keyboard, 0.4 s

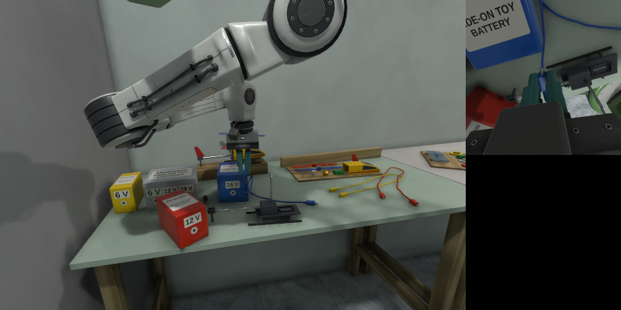R 22 238 652, 0 100 0, 99 0 -12, 12. Base. Camera 369, -2 28 96, 100 6 0

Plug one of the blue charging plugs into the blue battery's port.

> a8 r2 q5 x12
